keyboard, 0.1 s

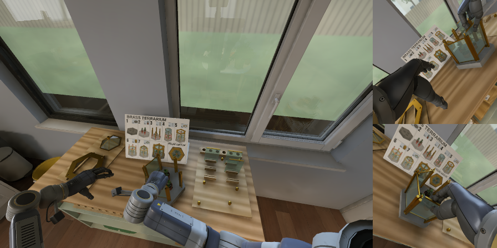R -134 630 293, -1 99 15, 19 -14 97, 0, tips 14 40 123, 24 51 125, 6 52 124, -10 43 56, -22 42 51. L -388 628 295, 19 94 28, -54 34 -77, 96, tips 15 12 123, 21 -106 124, 4 -106 125, -13 -107 122, -28 -104 102. Base. Camera 802, 0 65 76, 100 0 0

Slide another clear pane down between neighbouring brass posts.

R> f2
